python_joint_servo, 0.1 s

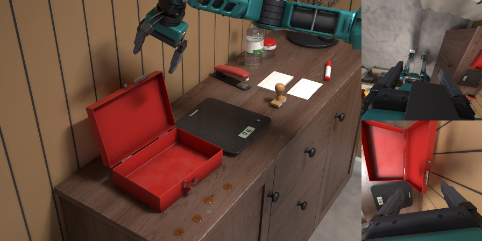R joints 51 87 -24 71 -122 105 -39, 330 -714 291, 1 -37 -93, 21 -91 36, 94. L joints 131 6 -100 74 -49 97 -113, 409 -23 408, 0 0 -100, 0 -100 0, 94. Torso joints 203. Camera 1205 24 853, -66 -50 -55, -59 81 -2
right.servo_j([0.883, 1.520, -0.428, 1.235, -2.123, 1.828, -0.675])
right.gripper.move(0.094)
left.servo_j([2.292, 0.108, -1.750, 1.297, -0.858, 1.686, -1.974])
left.gripper.move(0.094)
torso.move(0.203)

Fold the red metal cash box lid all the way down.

right.servo_j([1.146, 1.483, -0.691, 1.200, -2.198, 1.829, -0.518])
left.servo_j([2.292, 0.106, -1.748, 1.292, -0.858, 1.689, -1.976])
torso.move(0.201)
